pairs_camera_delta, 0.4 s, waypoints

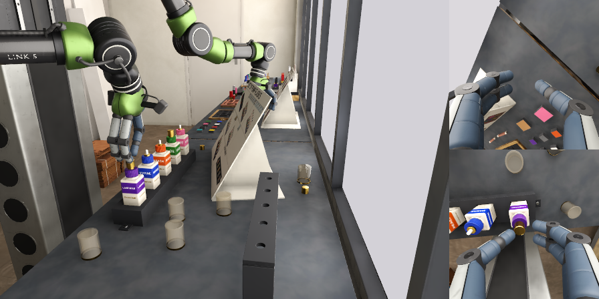R -211 7 674, -10 95 30, -17 28 -94, 25, tips 0 -22 145, 12 21 146, -12 20 146. L 178 -170 1290, 37 83 42, -84 49 -22, 32, tips 0 25 145, 12 -24 146, -12 -24 146. Base. Camera 377, -2 -95 -32

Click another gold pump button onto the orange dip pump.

R: position x=+14 y=+12 z=-102 rotation rx=-11.8 ry=-0.4 rz=+2.1 grip=+9 thumb thumb_x=+0 thumb_y=-4 thumb_z=+1 index index_x=+0 index_y=+5 index_z=+1 middle middle_x=+0 middle_y=+5 middle_z=+1 | L: position x=-59 y=+27 z=+7 rotation rx=-6.3 ry=-28.5 rz=-9.2 grip=+1 thumb thumb_x=+0 thumb_y=+1 thumb_z=+0 index index_x=+0 index_y=+0 index_z=+0 middle middle_x=+0 middle_y=-1 middle_z=+0 | base forward=+0 left=+0 turn_left=+0.0
